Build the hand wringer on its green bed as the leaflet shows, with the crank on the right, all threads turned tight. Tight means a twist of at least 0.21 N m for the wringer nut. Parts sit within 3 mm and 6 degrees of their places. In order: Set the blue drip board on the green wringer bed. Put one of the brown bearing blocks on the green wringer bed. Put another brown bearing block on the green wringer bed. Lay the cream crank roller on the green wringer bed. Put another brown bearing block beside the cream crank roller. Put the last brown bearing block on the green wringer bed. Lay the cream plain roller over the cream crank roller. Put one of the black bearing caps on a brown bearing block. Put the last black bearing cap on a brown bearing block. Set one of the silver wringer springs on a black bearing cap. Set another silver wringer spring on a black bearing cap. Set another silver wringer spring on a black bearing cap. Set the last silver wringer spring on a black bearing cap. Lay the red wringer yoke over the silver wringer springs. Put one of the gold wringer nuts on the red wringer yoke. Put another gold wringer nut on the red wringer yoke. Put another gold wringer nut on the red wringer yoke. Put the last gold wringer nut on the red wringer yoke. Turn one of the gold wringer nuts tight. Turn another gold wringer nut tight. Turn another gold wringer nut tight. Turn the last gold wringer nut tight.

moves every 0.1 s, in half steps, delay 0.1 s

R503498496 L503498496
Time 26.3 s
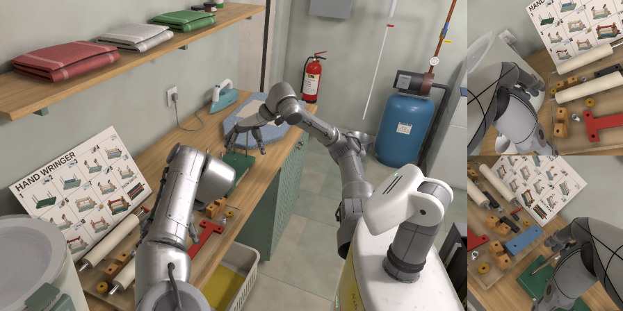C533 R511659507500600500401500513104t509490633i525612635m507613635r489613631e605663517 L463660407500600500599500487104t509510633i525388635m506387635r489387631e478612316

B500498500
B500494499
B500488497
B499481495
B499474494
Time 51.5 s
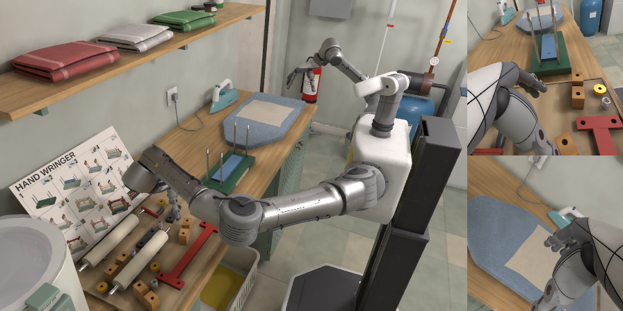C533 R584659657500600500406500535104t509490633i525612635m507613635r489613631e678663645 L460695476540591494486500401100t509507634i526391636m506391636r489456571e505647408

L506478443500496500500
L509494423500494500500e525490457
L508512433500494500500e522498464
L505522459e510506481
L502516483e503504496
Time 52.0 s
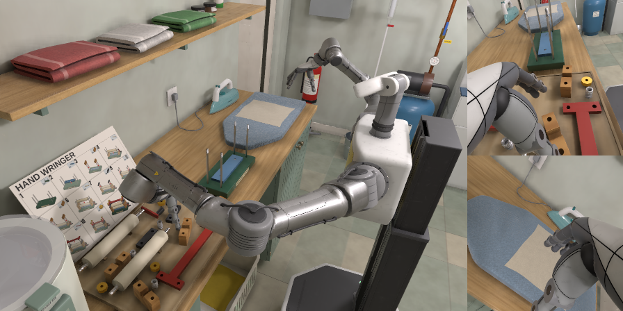C533 R585659657500600500406500535104t509490633i525612635m507613635r489613631e678663646 L461693462540592496490500401100t509507634i526391636m506391636r489456571e510645399

L502506495
hold
hold
hold
hold
L501516497
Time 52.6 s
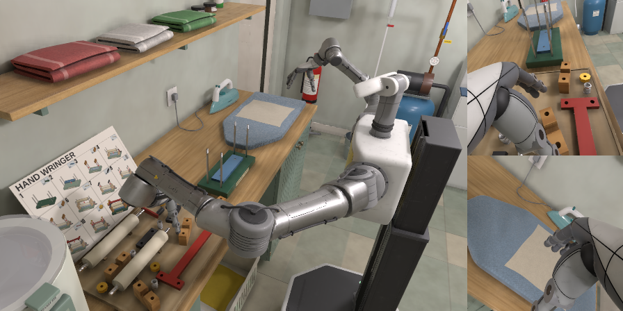C533 R585659657500600500406500535104t509490633i525612635m507613635r489613631e677663646 L461695461540591496490500401100t509507634i526391636m506391636r489456571e511645398

L502536499502498499500
L502552499
L501554497
L501546497
L502532499
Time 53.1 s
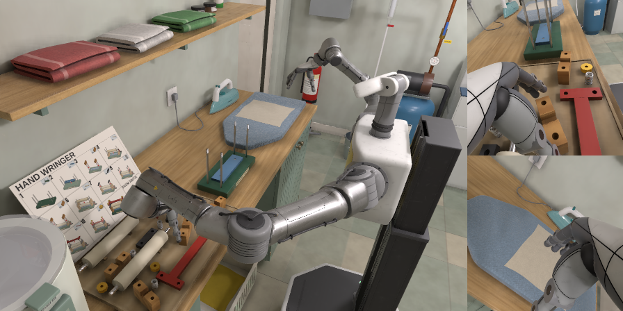C533 R584659657500600500406500535104t509490633i525612635m507613635r489613631e677663646 L461706461541591497490500400100t509507634i526391636m506391636r489456571e511650398

L504516498
hold
L502498499
hold
hold
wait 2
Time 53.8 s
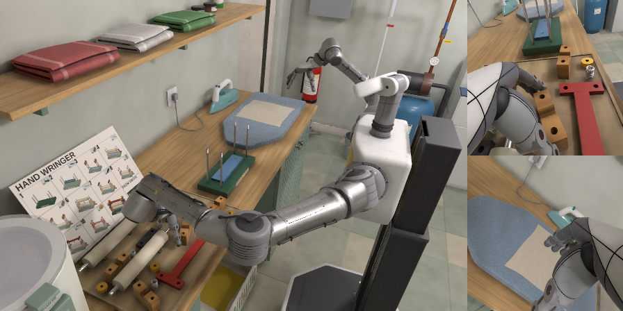C533 R584659657500600500406500535104t509490633i525612635m507613635r489613631e677663646 L461709461541591497491500400100t509507634i526391636m506391636r489456571e510652398

L503498501
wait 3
Lt500497500i500503500m500503500
Lt501494500i500506500m500506500
Lt501491500i500509500m500509500
Lt502490500i500510500m500510500
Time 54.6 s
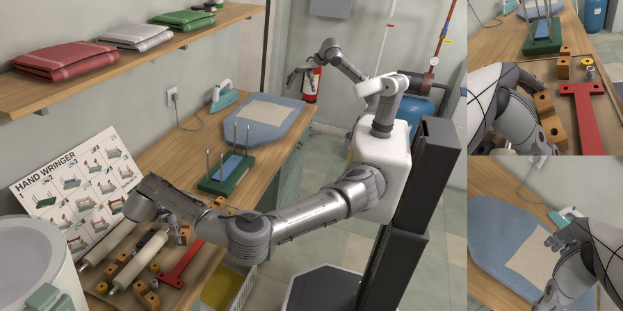C533 R584659657500600500406500535104t509490633i525612635m507613635r489613631e677663646 L461709461541591497491500400091t510503634i525396636m506395636r489456571e510652398

Lt502490500i500509500m501510500
Lt500495501i500501500m500501500r500500499
Lt500485501i499503500m500503499r500500497
Lt501476501i499508501m500508499
L502490499t501477500i499510501m500510499r500500497
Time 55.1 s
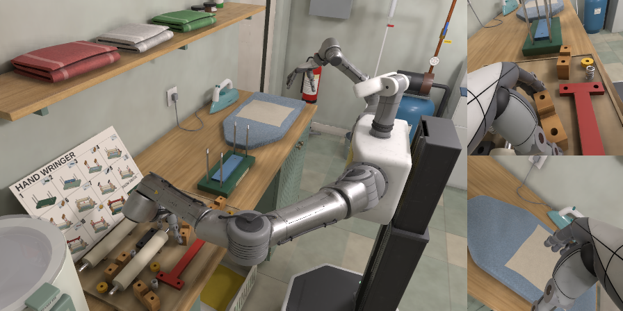C533 R584659657500600500406500535104t509490633i525612635m507613635r489613631e677663646 L461709461541591497491500400082t511498634i525400635m507399635r489456569e510652398

L502474499t501477499i499513501m500513499r500500497
L502448504500494500500t500478499r500500497
L505424509500484500500t500478499r500500497e511462487
L509412522500474500500t500477499r500499497e519448481
L515412537500466500500t500477499r500499497e524452476
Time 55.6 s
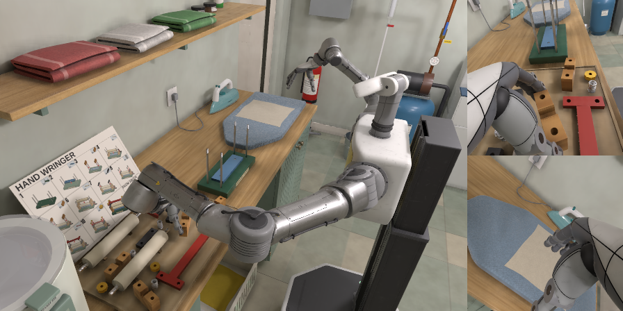C533 R584659657500600500406500535104t509490633i525612635m507613635r489613631e678663646 L461697463541591499498500400080t511497634i525400636m507400635r489456565e512647396

L520420551500462500500t500477499m500512499r500499497e525460475
L522428554501462502500t500477499e524466476
L523440556503462501500t500477499r500499498e522464482
L524446559502460499500t500477499
L524450562502460499500t500477499r500499499
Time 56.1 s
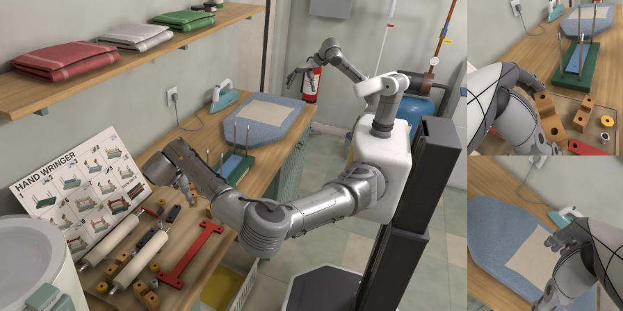C533 R585659657500600500406500535104t509490633i525612635m507613635r489613631e678663646 L466679477539591512531500405080t511497634i525400636m507400635r489454561e518636390

L524452562503462501500t500477499i500512500
L524456564503462501500t500477499
L524460564500460500500t500477499
L526462567500460500500t500476499
L527464569501462502500t500476500
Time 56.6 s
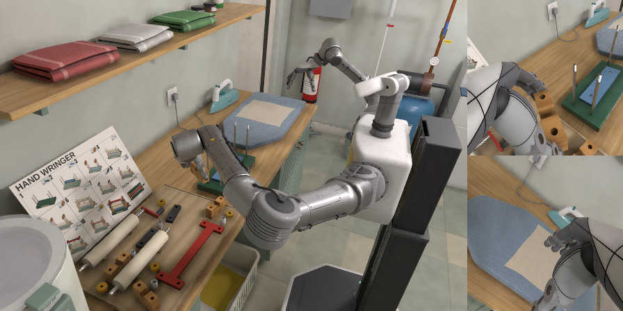C533 R585659657500600500406500535104t509490633i525612635m507613635r489613631e677663646 L472668494533591525562499421080t511497634i526401635m507400635r489454560e521628389

L529464573501462502500t501476500
L530466579501462502500t501476500e481472537
L532470583503462501500t501476499
L532474587503464501500t501476499
L528486575501470502500t501476499
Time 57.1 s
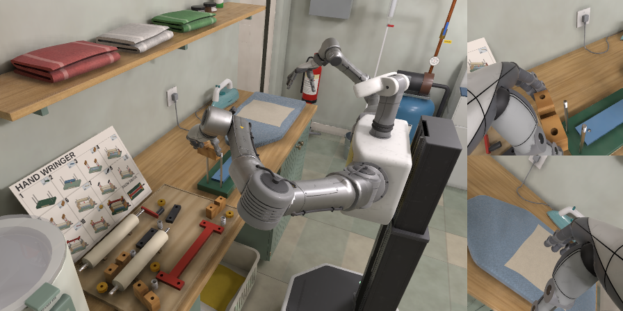C533 R585659657500600500406500535104t509490633i525612635m507613635r489613631e677663646 L479659515522591534584500446080t511497634i526401635m507400635r489454560e518621396

L521502552501480502500t501477499
L511512526502488499500t501477500
L505508506t501477500
R502496495 Lt501476500
Lt501476500
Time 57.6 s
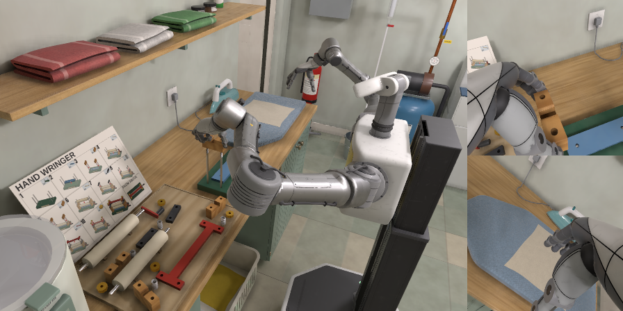C533 R584659657500600500406500535104t509490633i525612635m507613635r489613631e677663646 L483660525517591537591500458080t511497634i526401635m507400635r489454560e512620406

Lt501476499m499511499
L501502497t501476499
L502506495502498499500t501476499
L503508494t501477500
L503508494t501477500
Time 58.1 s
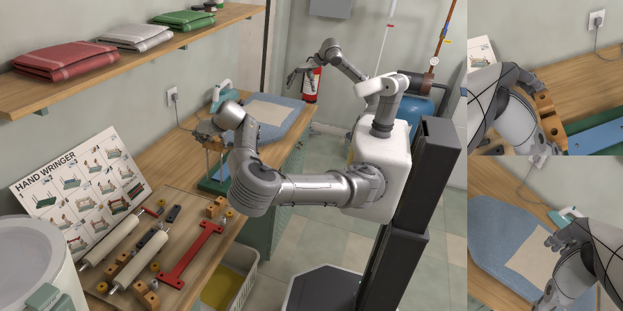C533 R585659657500600500406500535104t509490633i525612635m507613635r489613631e677663646 L483661525517591538591500459080t511497634i526401635m507400635r489454560e512621406

L503510496t501477500
L502510499t501476500
L502510499t501476500
L501510497t502476500
L503510496t502476499
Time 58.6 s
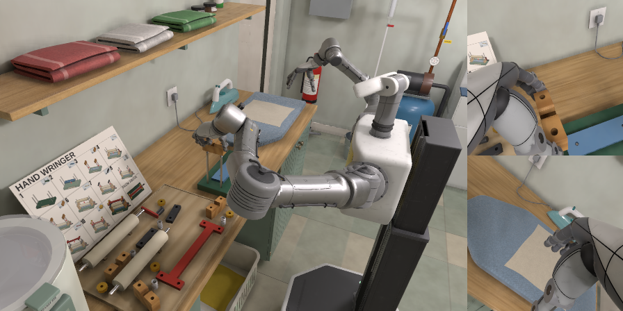C533 R585659657500600500406500535104t509490633i525612635m507613635r489613631e677663646 L483664525517591538591500459080t511497634i526401635m507400635r489454560e512622405

L503510496t502476499
L501510497t502476500i498511501
L501510497t502477500
L501508497t502477500
L501508497t502477499
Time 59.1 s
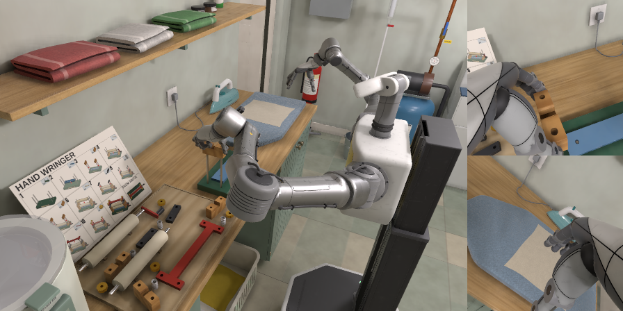C533 R585659657500600500406500535104t509490633i525612635m507613635r489613631e677663646 L483667524517591538591500459080t511497634i525401636m507400635r489454560e511624405

L501506497t502477499
Lt501477499i500512500
Lt501477499
Lt501477500
Lt501477500
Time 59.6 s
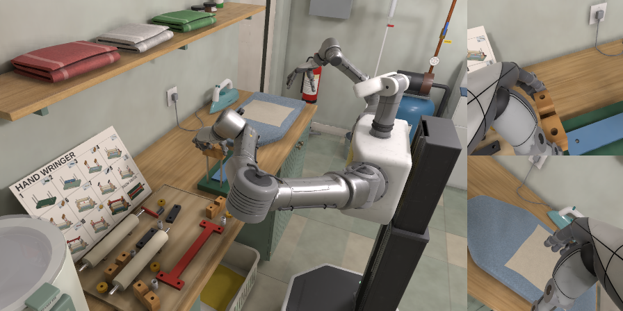C533 R585659657500600500406500535104t509490633i525612635m507613635r489613631e677663646 L483668525517591538591500459080t511497634i526401635m507400635r489454560e511625405

Lt501477500
Lt501476500i499511501
L502498495t501476500
Lt501476500
Lt501477499
Lt501477499
Lt501477499
L501502497t501477500
L501514497t501477500
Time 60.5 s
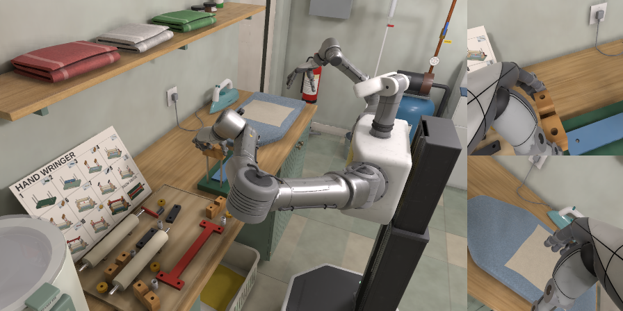C533 R585659657500600500406500535104t509490633i525612635m507613635r489613631e677663646 L483668524517591538591500459080t511497634i526401636m507400635r489454560e511625405

L501530497t501477500e496510500
L501550497t501477500
L503564496t501477499
L503570496t501477499
L501572497t501477500
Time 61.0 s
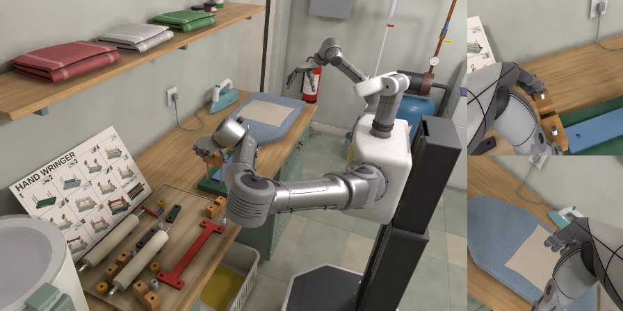C533 R585659657500600500406500535104t509490633i525612635m507613635r489613631e678663646 L483678524517591538591500459080t511497634i526401636m507401635r489454560e510630405

L501572497t501477500
L501570497t501477500
L501566497t501477500e491544505
L503562496t501477500e493540504
L503546496t501477500e495532503
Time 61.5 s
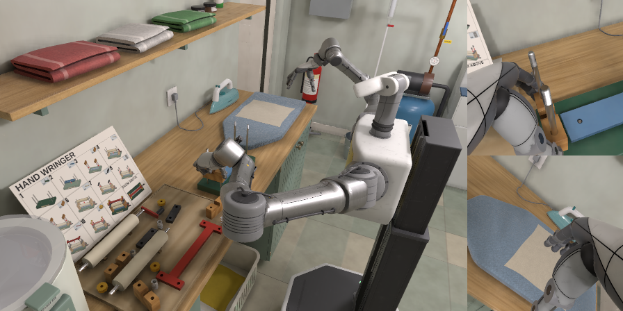C533 R585659657500600500406500535104t509490633i525612635m507613635r489613631e677663646 L483696524517591538591500459080t511497634i526401636m507401635r489454560e507642405

L501528497t501477499e496524502
L501512497t501477499e498512501
Lt501477500m499511500e499504498
Lt501477500
Lt501477500
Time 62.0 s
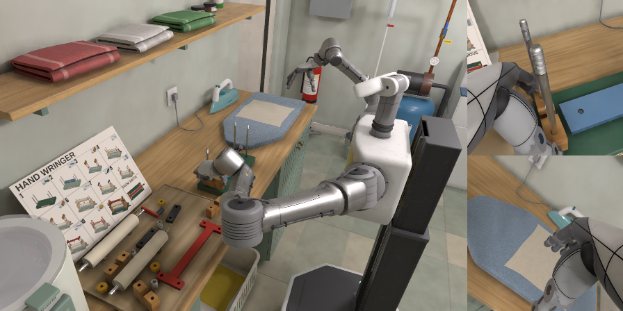C533 R585659657500600500406500535104t509490633i525612635m507613635r489613631e677663646 L483703524517591538591500459080t511497634i526401636m507400635r489454560e506647405

Lt501483500i499509501m500509500
Lt500494500i500503500m500503500
Lt500501500i500499500m500499500
hold
L501498497i500499500m500499500
L502480499t500501500i500499500m500499500
L502454499t500502500i500497500m500497500
L502422499t499507500i500494500m500493500r500501503
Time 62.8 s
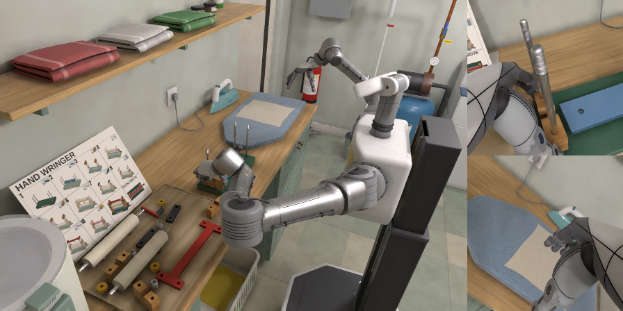C533 R584659657500600500406500535104t509490633i525612635m507613635r489613631e677663646 L483703524517591538591500459085t510500634i526398636m507398636r489454560e506646405

L503400496t499507500i500494500m500493500r500502506e512430501
L503386496r500503507e515422499
L501384497500502500500r500502507e517430498
L499402494500514500500e519442497
L499422489498528501500r500500503e520452492
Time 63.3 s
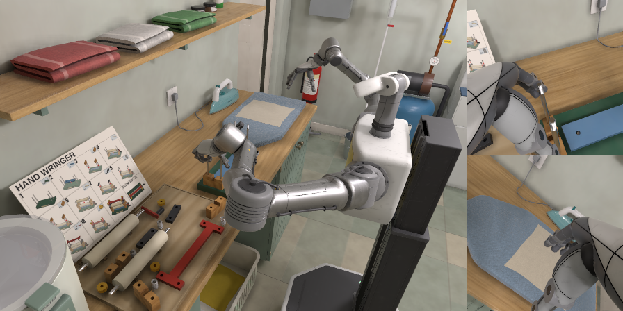C533 R585659657500600500406500535104t509490633i525612635m507613635r489613631e678663646 L483678524517591538591500458100t509507634i526391636m507391636r489457568e510630405

L500438479500536500500i499499500
L502448470500540500500
L502462461500540500500r500500501
L503472458500540500500
L503484453500540500500
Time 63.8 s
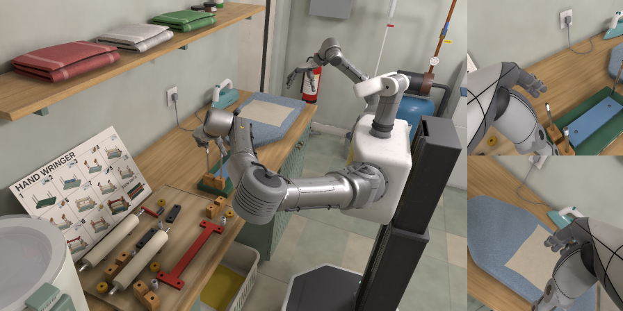C533 R585659657500600500406500535104t509490633i525612635m507613635r489613631e677663646 L483663519528591531574500433100t509507634i525390636m507391636r489457571e515621400

L503492453500540500500
L503502453500540500500
L505512457497540499500
L504518460497540499500
L503524462497540499500
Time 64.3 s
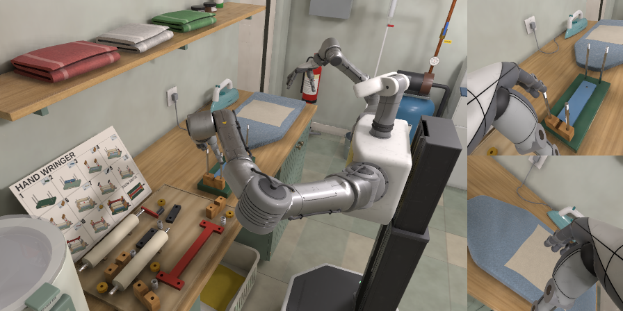C533 R585659657500600500406500535104t509490633i525612635m507613635r489613631e677663646 L484661507536591520546501411100t509507634i525390636m507391636r489457571e517625396

L504530464500540500500e485522510
L504532469500540500500
L503536471497540499500
L503538476497542499500
L502540478497540499500
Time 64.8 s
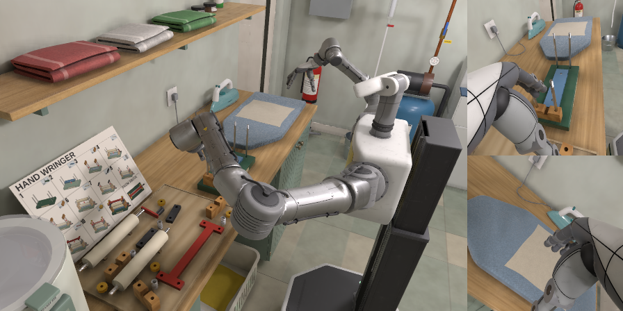C533 R585659657500600500406500535104t509490633i525612635m507613635r489613631e678663646 L485668499540591506512501401100t509507634i525390636m507391636r489457571e513631398

L501544481498540501500
L502546483498540501500
L504546487500540500500
L503548489499540498500e477524537
L503550492498540501500e473526543
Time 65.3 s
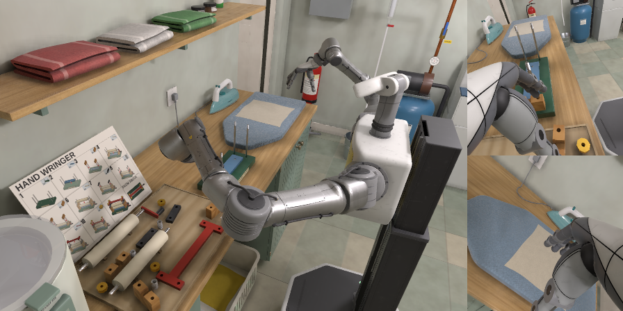C533 R585659657500600500406500535104t509490633i525612635m507613635r489613631e678663646 L485680494539591491477501403100t509507634i525390636m507391636r489457571e508639405

L503552494498540501500e477528542
L504552495500536500500
L503542496500528500500
L502532499498520501500
L502516499498510501500
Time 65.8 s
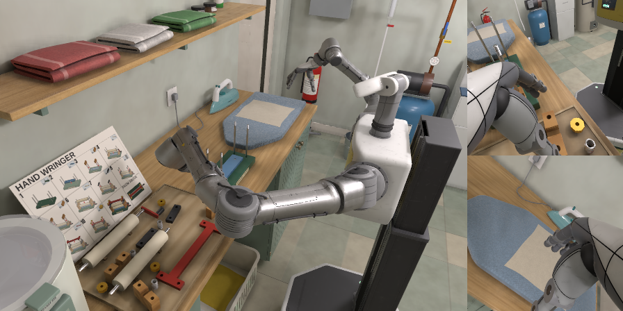C533 R584659657500600500406500535104t509490633i525612635m507613635r489613631e678663646 L485693492535591479447501415100t509507634i525390636m507391636r489457571e503646413

hold
hold
L503516496
L503536496501502502500
L501550497
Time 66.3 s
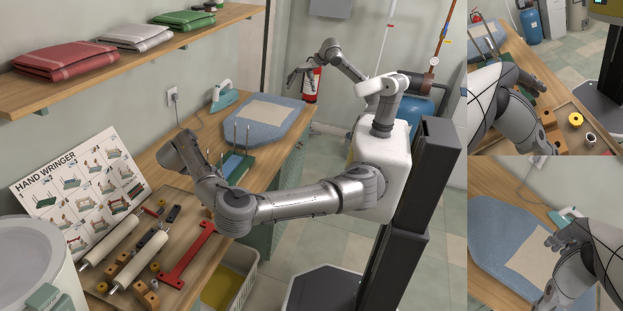C533 R585659657500600500406500535104t509490633i525612635m507613635r489613631e678663646 L485697492533591477443500418100t509507634i525390636m507391636r489457571e502648415

L501554497
L501546497
L502532499
L502514499
L503506496
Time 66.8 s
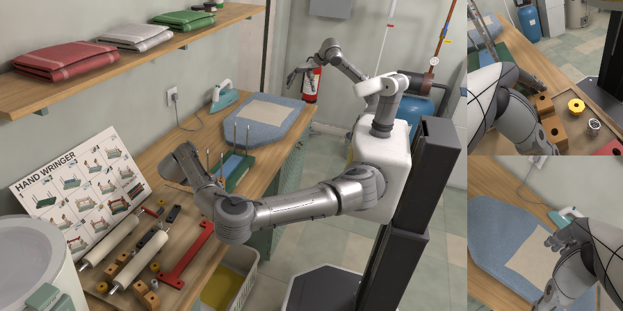C533 R584659657500600500406500535104t509490633i525612635m507613635r489613631e678663646 L485708492533591477442500418100t509507634i525390636m507391636r489457571e502654415

hold
L501498497
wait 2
Lt500497500i500503500m500503500
Lt501494500i500507500m500507500
Lt501491500i500509500m500510500
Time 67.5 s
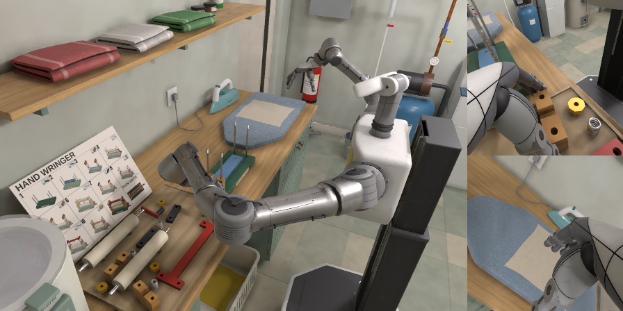C533 R585659657500600500406500535104t509490633i525612635m507613635r489613631e678663646 L485709492533592477442500418097t509505634i525393636m507392635r489457571e502654415

Lt502490500i500510500m500511500
Li500505500m500505500
Lt500496501i500500501m500501500r500500499
Lt500486502i500503501m500504500r500500497
Lt500477501i500509501m500509499
L501490497t500478500m500510499r500500497
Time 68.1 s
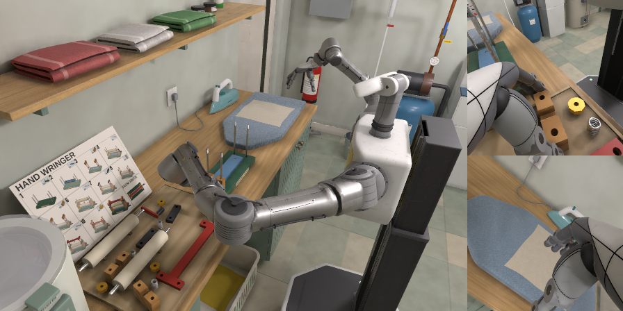C533 R585659657500600500406500535104t509490633i525612635m507613635r489613631e678663646 L485709492533592477442500418082t511498634i525399636m507400636r489457570e502654415

L501474497t500479499i499511500m500511499r500500497e497484504
L502448499500494500500t500479499r500500497e503472496
L503422501500484500500t500479499r500500497e507458487
L505404504500476500500t500479500r500499497e512452480
L505392509500470500500t500479500r500499497e514448479
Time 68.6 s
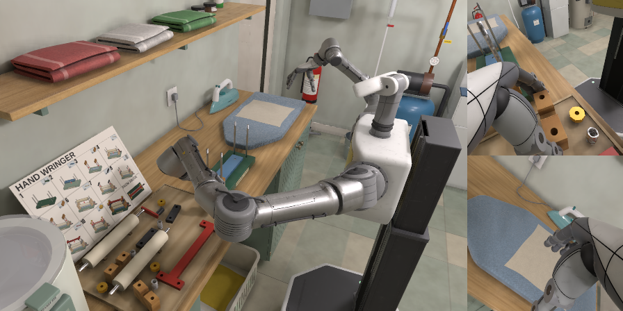C533 R584659657500600500406500535104t509490633i525612635m507613635r489613631e678663646 L485699492534592478446499416080t511497634i525400636m507400635r489457565e502649414

L507392517502466499500t500479500r500499497e515448481
L509394527502464499500t500478500e515448485
L511398535502462499500t500478500r500499498
L512406541500462500500t500478500
L513414547500460500500t500479500r500498499
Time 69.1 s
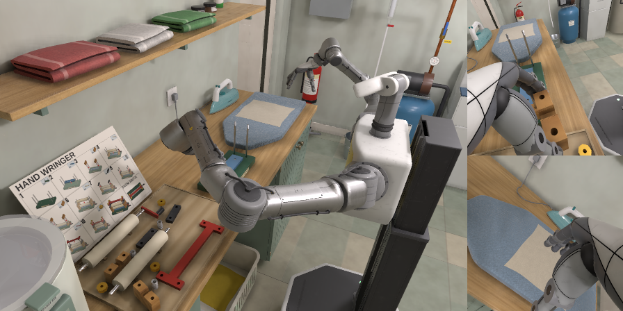C533 R585659657500600500406500535104t509490633i525612635m507613635r489613631e678663646 L487672499538592489474500403080t511497634i525400636m507400635r489455561e506635409

L517420554502460499500t500479500
L519428558502462499500t500479500e509454509
L520434564502462499500t500478500
L520442568501462502500t500478500
L522450572501460502500t500478500
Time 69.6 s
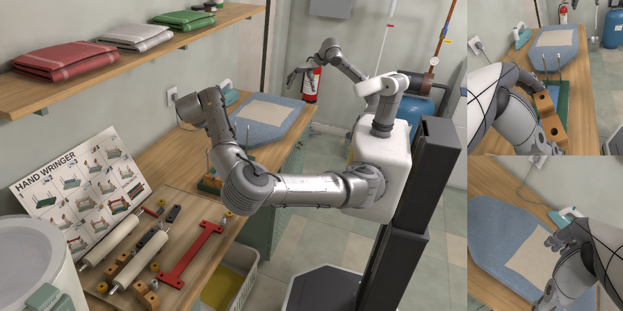C533 R585659657500600500406500535104t509490633i525612635m507613635r489613631e678663646 L491652514540591503508499400081t511497634i525400636m507400635r489453560e509623410

L524456576503460501500t500479500
L526462579503462501500t500479500e504452538
L525470582501462502500t500479500e505450545
L527476585501460502500t500479500e505450552
L526484588501460502500t500479500e504452559
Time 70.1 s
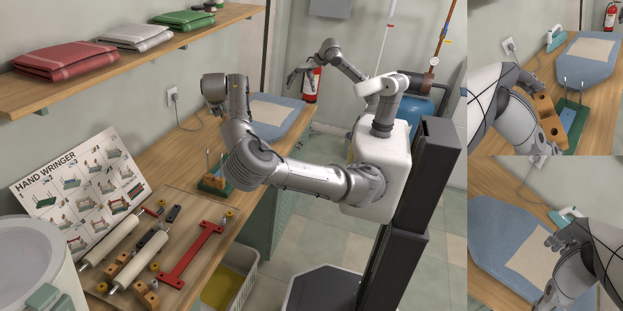C533 R585659657500600500406500535104t509490633i525612635m507613635r489613631e677663646 L497642535537592516542499409081t511497634i525400636m507400635r489453560e510611419

L528492592503462501500t500479500e505452570
L529500593503462501500t500479500
L530510595501462502500t500479500
L530524595501460502500t500479500
L528540596501462502500t500479500
